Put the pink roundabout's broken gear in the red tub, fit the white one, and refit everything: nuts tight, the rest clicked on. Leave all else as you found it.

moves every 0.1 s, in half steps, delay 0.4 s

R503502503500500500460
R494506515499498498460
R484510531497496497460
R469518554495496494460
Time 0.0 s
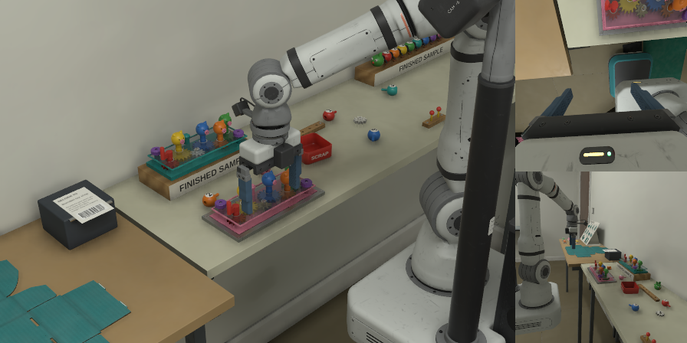C531 R502698548501600500573499568110e594609559

R459526573491494492460
R452532584490492491460
R451532588491490489462
R451530585491490489500
R451532585491490489500
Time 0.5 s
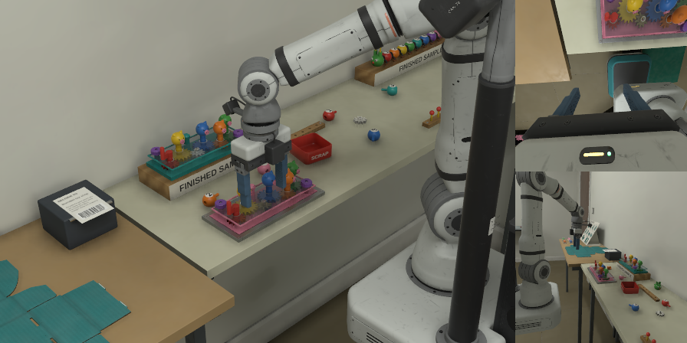C531 R498700553503600499572499570081e588609559

R452532586490490491500
R454532585491492492500
R459528576494492492500
R468522558495494494500
R481514537496496495500
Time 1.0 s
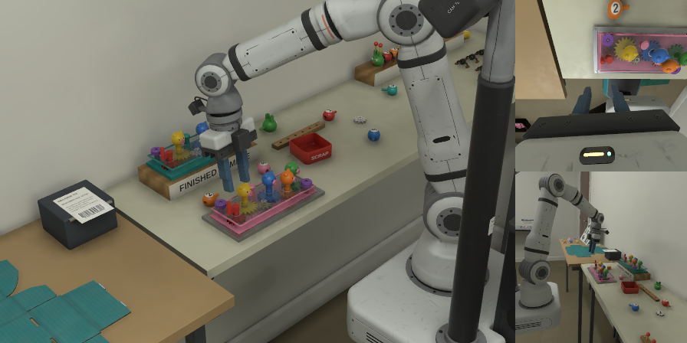C531 R485708574513599490566499575036e565613565

R493506516
R501502504
hold
hold
hold
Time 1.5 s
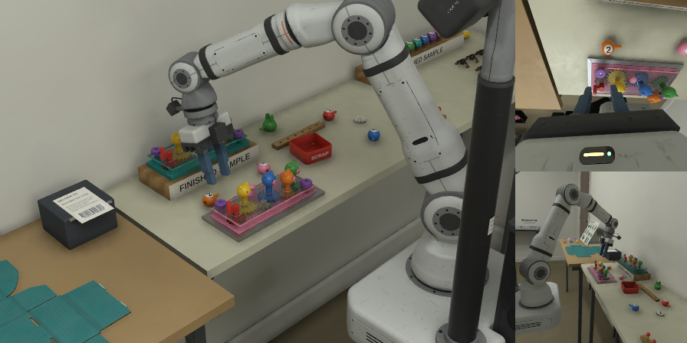C531 R475714591521596484561500579034e548621575

hold
hold
R503502503
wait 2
R504506502
R504520502
R506538501
R503554500
R503562500
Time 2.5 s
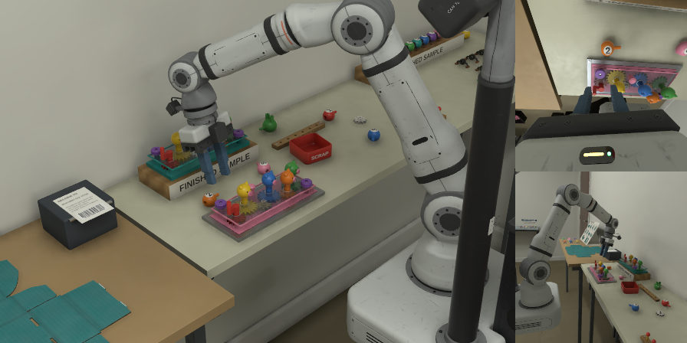C531 R475714591521597484561500579034e548621575

R503558500
R503548500
R501528502
hold
hold
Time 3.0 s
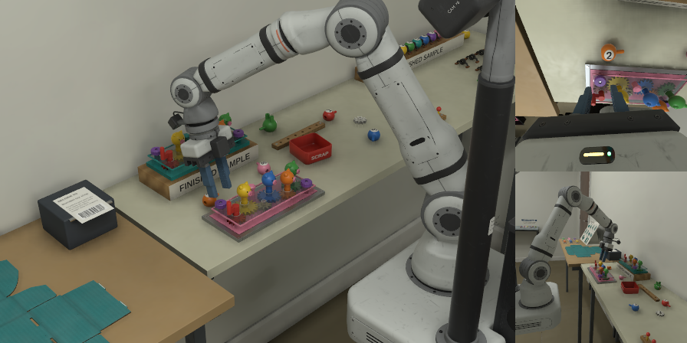C531 R475723591521597484561500579034e544623576

R503500503501500502466
hold
hold
hold
hold
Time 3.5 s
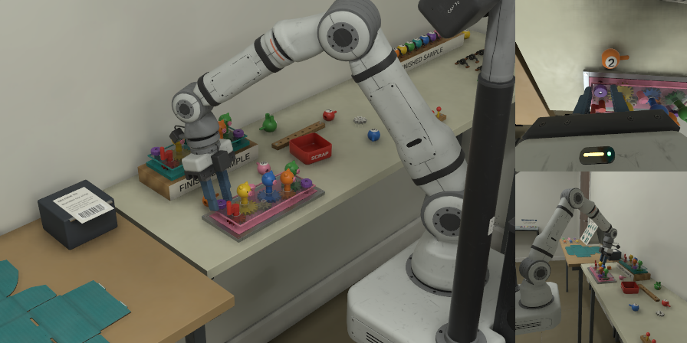C531 R475730591521597484561500579034e542625577

hold
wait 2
R503502503499484498500
R503502503499468498500
R503502503500458500500
R503502500500458500500
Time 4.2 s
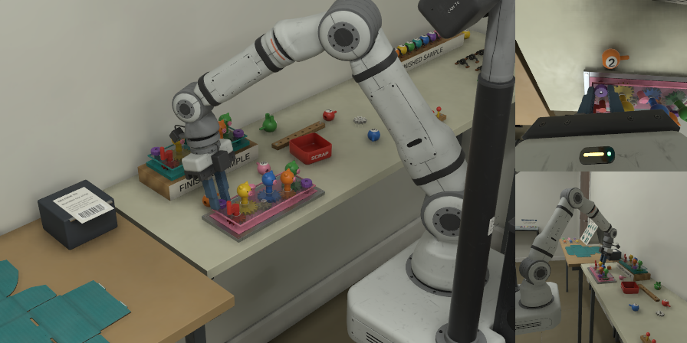C531 R475730591520597485561500579023e542625577

R503502500500458500500
R501502502500460500500
R501502502500462500500
R501502502500464500500
R501502502500478500500
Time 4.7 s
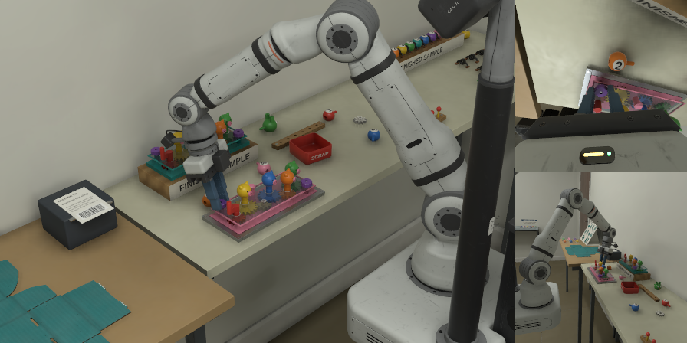C531 R475730591524597490538500592023e541625576

R501502502500492500500
hold
hold
R503502503500500500510
R503502503500500500503
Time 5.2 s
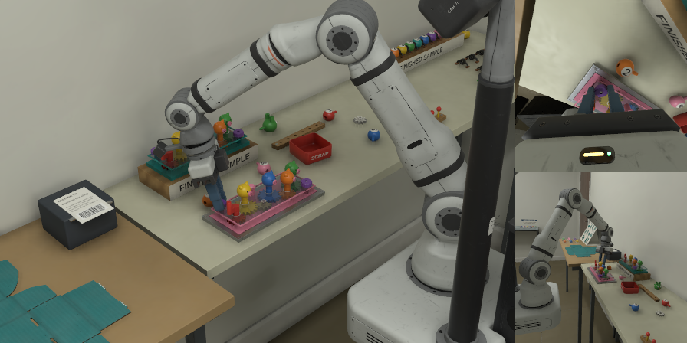C531 R475730591526597497509500600023e541625574

R498502501500508500500
R491502502500524500500
R485502504500534500500
R484502506500538500500
R489502506500536500500
R500500513500530500500
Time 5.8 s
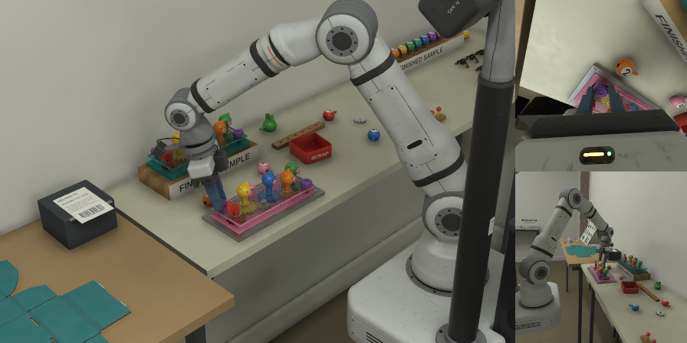C531 R475730591526597497510500600026e541625574

R519500510500520500500
R545500494
R547502482500502500500
R529502481
R492502494
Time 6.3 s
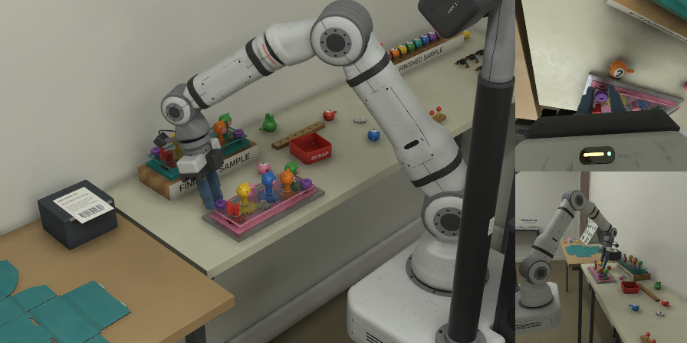C531 R472730592524597490541500591027e539627577

R461500512
R458500524
R478502524
R513502510
R542500491
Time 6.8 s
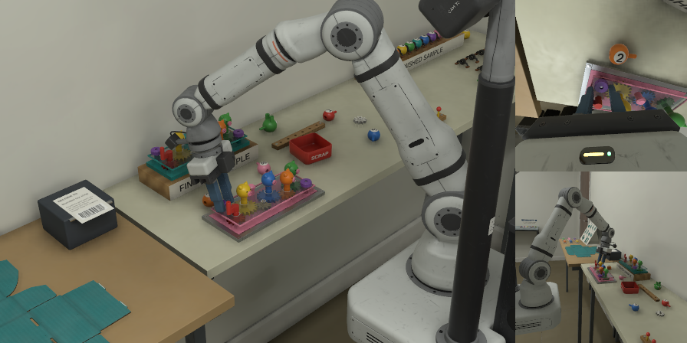C531 R476730589524597489543499590028e543624575

R547500482
R529500481
R492502494
R461502512
R458502524
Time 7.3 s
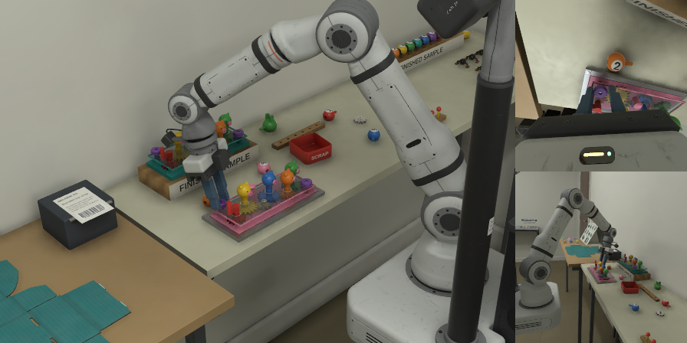C531 R476729591523597489543500590027e541625576

R479502522
R513502510
R543502493
R546502480
R529502481
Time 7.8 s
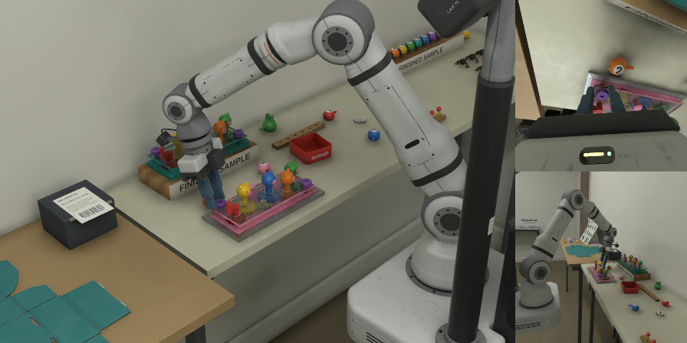C531 R472729592524596489543499590026e539626576

R493502495
R461500512
R458502524
R479502522
R513502510
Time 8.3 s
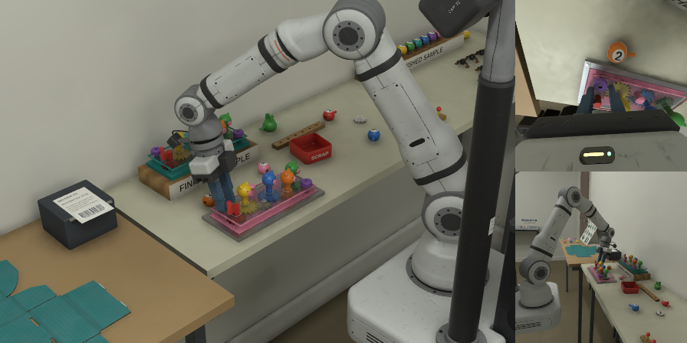C531 R478729589523597489543500590026e544623575

R543500493
R546500480
R529500481
R493502495
R461502512
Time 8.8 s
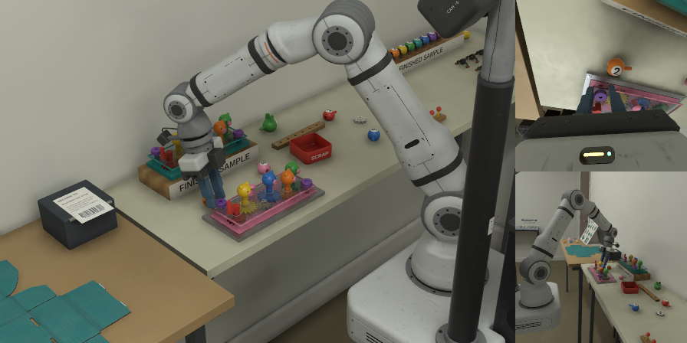C531 R473729592523597489543500590028e540626577

R458502524
R479502522
R513502510
R543500493
R547502482
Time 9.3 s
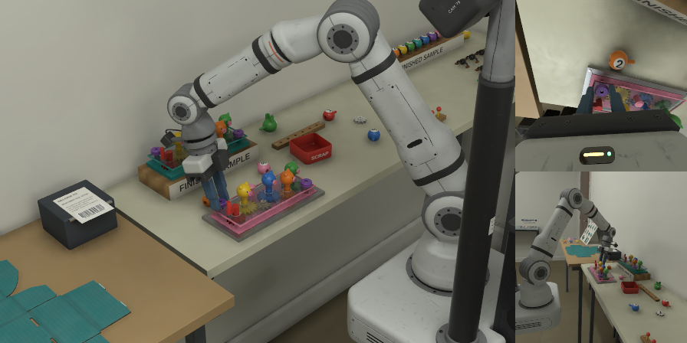C531 R475729590524597489543500590027e541625576

R529502481
R493502495
R461500512
R459502523
R479502522
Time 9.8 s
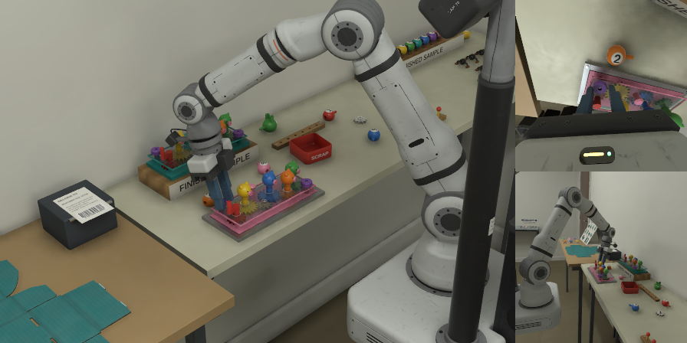C531 R478729590523597489543500590027e543624575

R513502510
R543500493
R547502482
R529500481
R492502494
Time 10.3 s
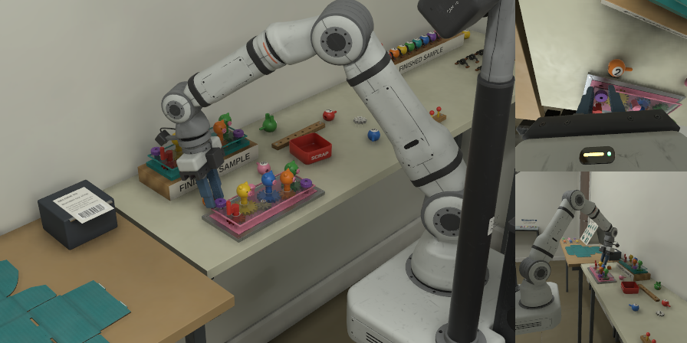C531 R472729593524597489543500590027e539627577

R461502512
R458502524
R479502522
R513502510
R543502493
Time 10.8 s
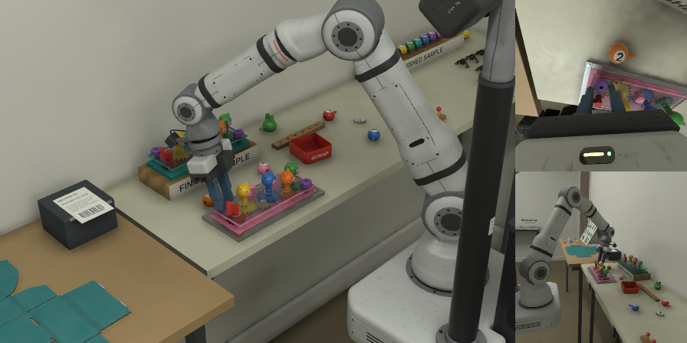C531 R476729589524597489543500590028e543624575

R547502482
R529500481
R492502494
R461502512
R458502524
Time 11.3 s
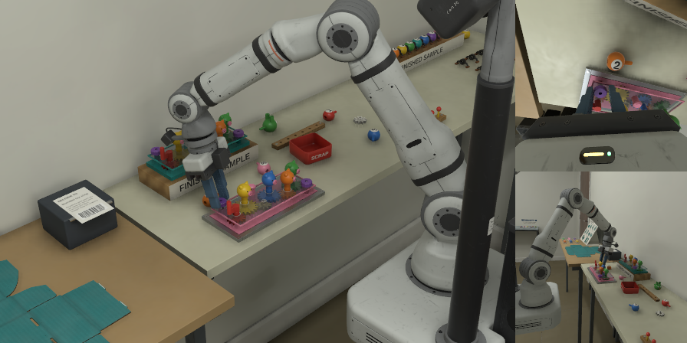C531 R475729591523597489543500590028e542625576

R479502522
R516502510
R543502493
R544502481
R524502482
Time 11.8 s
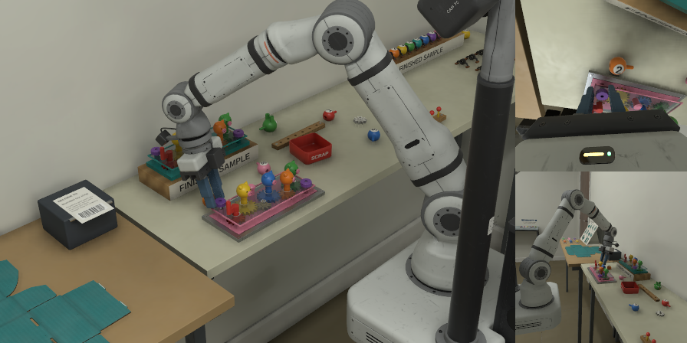C531 R472729592524596489543499590026e540626576

R491502495
R461500512
R459502523
R482502522
R503502516
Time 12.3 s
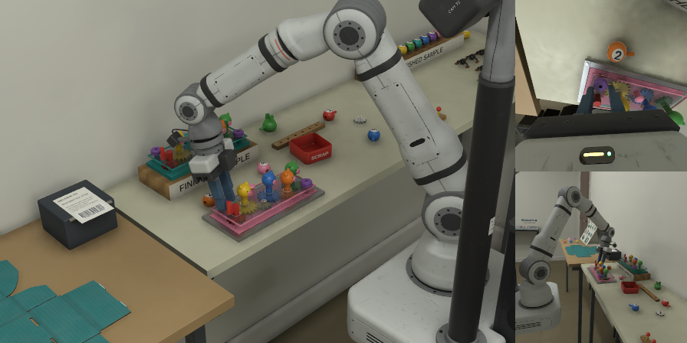C531 R478729589523597489543500590026e544623575

hold
R504502505
hold
hold
hold
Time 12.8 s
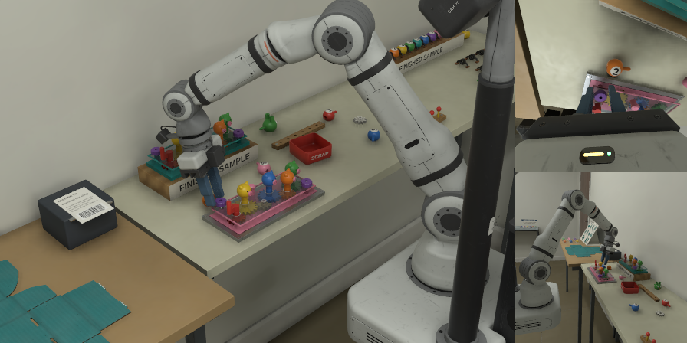C531 R472728593523597489543500590027e539626577

R516502497
R528502493500500500500
R524502491500506500500
R509502495500512500500
R502502499502510499500
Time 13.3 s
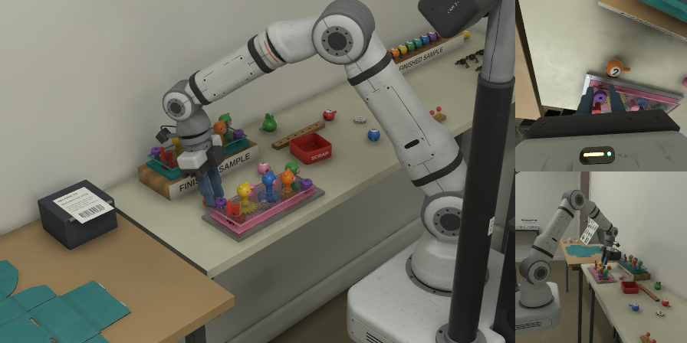C531 R472728593523597489543500590027e540626577

hold
R503502500500502500500
R501502502500500500494
R501502502500500500500
hold
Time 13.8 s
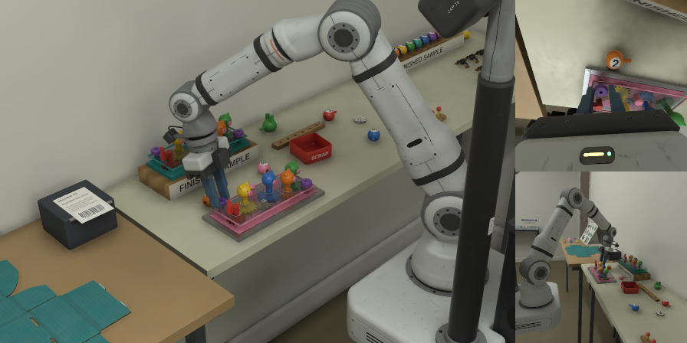C531 R475728591523597488549500587026e542625576

hold
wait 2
R503502500500484500500
R503500500500470500500
R501496502500462500500
R503490503500464500500
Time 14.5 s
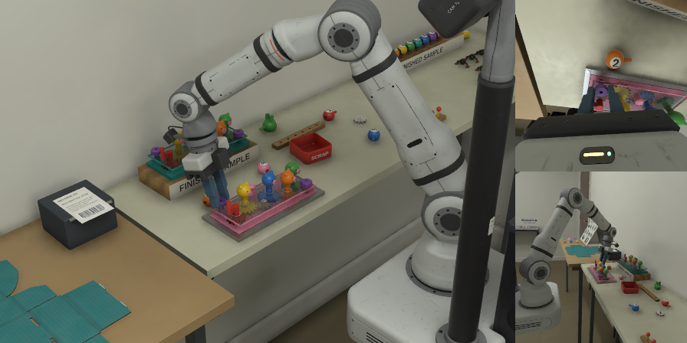C531 R475728591523597488549499587024e542625576

R503492503500476500500
hold
hold
R501502502
hold
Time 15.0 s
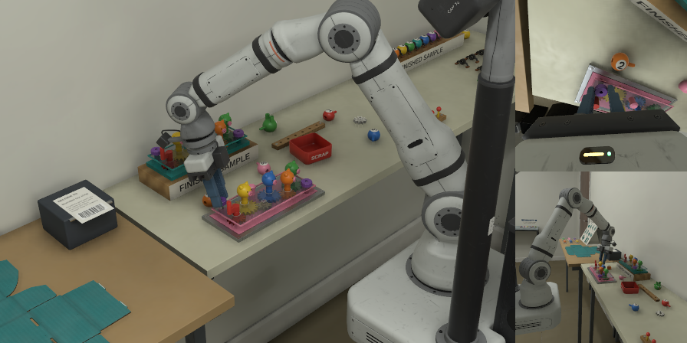C531 R475727591525597494527499596024e542624575

R501490502
R500472500
R486472486
R461492462
R440516446
R435528440
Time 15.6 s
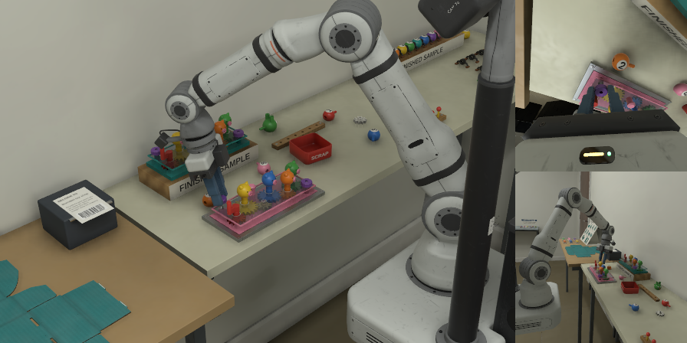C531 R475727591525597495523499597024e542624574

R448540453
R471554472498500501500
R490556491
R499542498
R501524502498500501511
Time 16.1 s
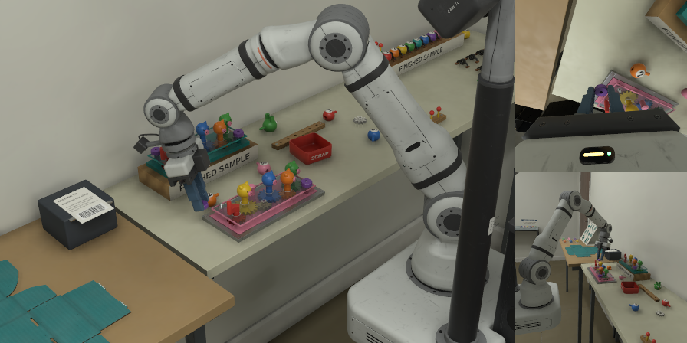C531 R466724582526597495523499597024e536628571

R503510503
hold
hold
hold
hold
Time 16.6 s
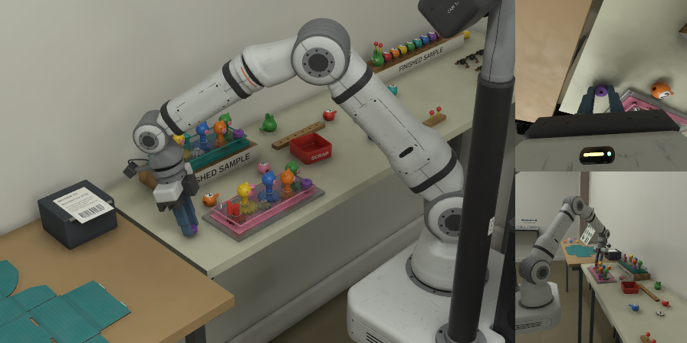C531 R460735577525597494523500597024e529633570

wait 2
R501478502501502502500
R504452502502504506500
R511424507503506510500
R526416515506508513500
R550436529507510518500
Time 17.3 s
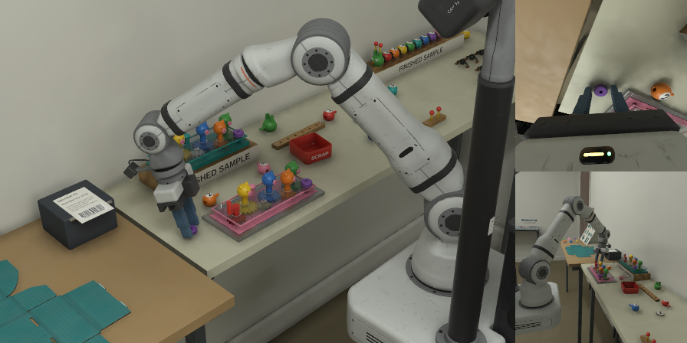C531 R460736577525597494523500597035e529633570

R576466541508510519500
R589486551507510518500
R593490553506510516500
R596492553506510516500
R597492552507508515500
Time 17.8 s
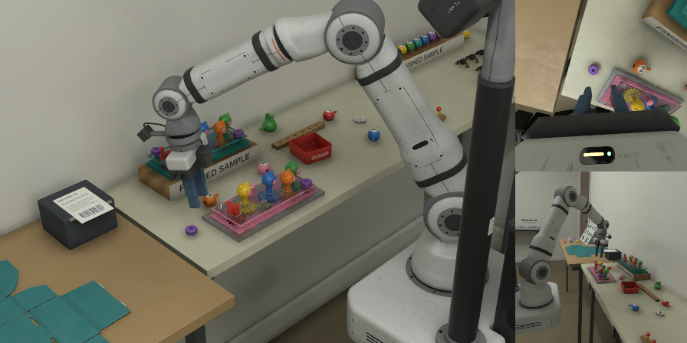C531 R465719579515599497529499596035e543623569

R595492551507508515500
R595492551507508515500
R596492553507510515500
R595492551506510516500
R592492551506510516500
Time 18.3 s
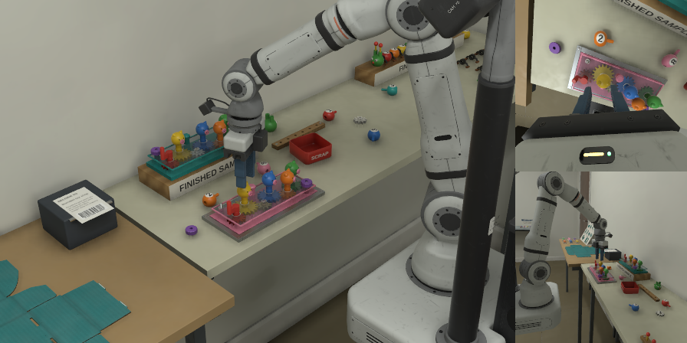C531 R489716592499600502537498593035e570612567

R588498549508510516500
R566516539507508512500
R540532526504506507500
R517528514
hold
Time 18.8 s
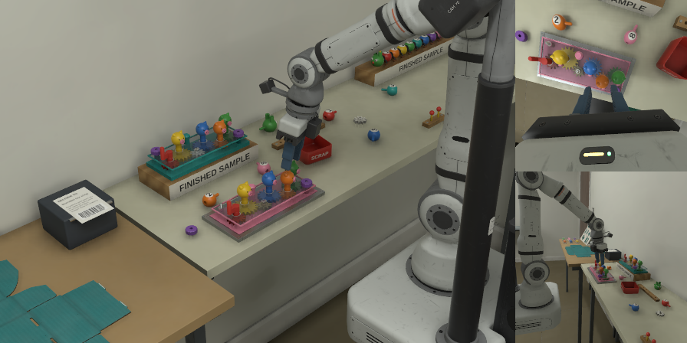C531 R515713606483598509546500589035e592609559

R504502502500500500500
hold
hold
hold
R504504505
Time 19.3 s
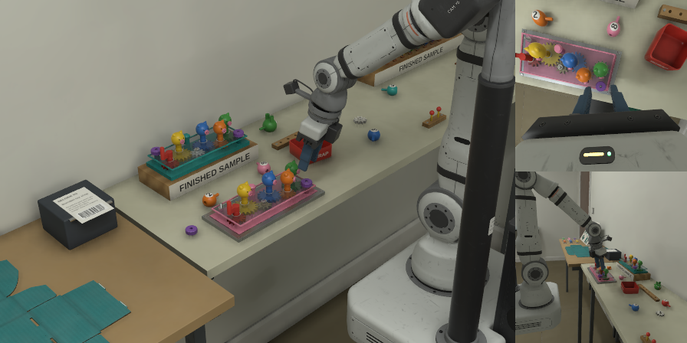C531 R522718610478597513549500587035e596609555

R502504506
R502504506
R502504506
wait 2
R506526501
R507550499
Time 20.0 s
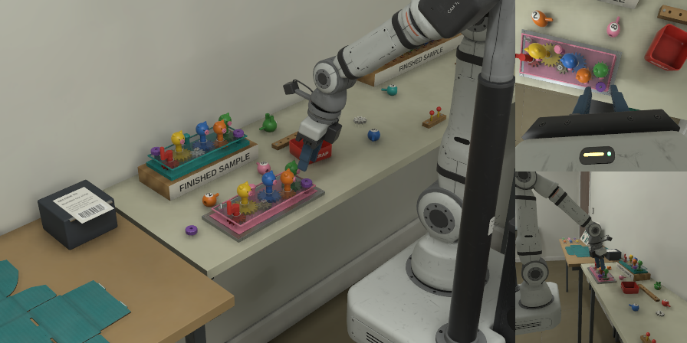C531 R522718610478597513549500587035e596609555

R506562501
R504556502
R505536503
R504516505
hold
R504502505500498500465
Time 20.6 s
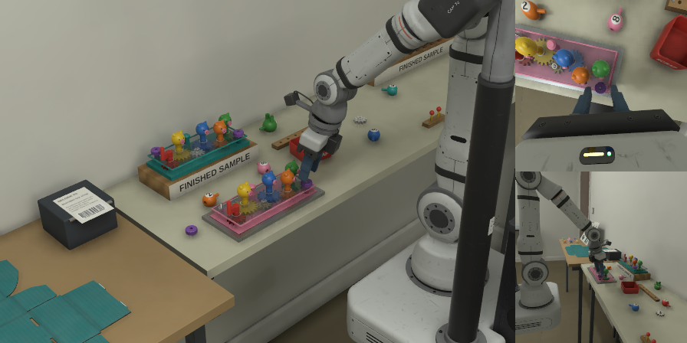C531 R522724610478597513550500587035e592609559

hold
hold
R505504503
hold
hold
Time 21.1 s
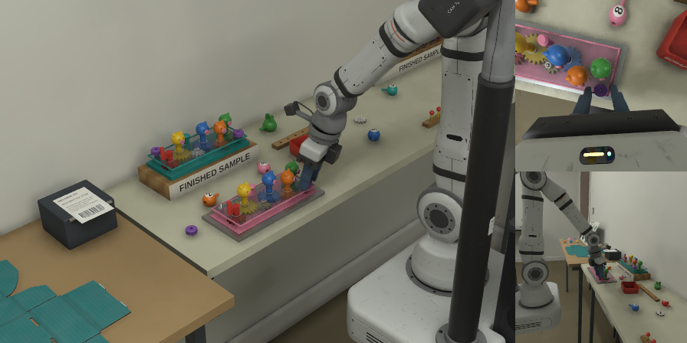C531 R522730610478597513549500587035e589609562

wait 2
R504504505497484500500
R504504505499468498500
R504504505499460498500
R505504503500460500500
R505504503500458500500
